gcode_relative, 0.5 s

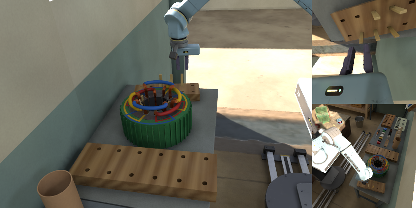R 635 -56 125, 0 0 -100, 99 16 0, 22. Base. Camera 471 864 561, 24 -80 -55, -97 -24 -8

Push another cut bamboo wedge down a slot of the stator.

G91 G1 X0.3 Y-0.6 Z-6.1
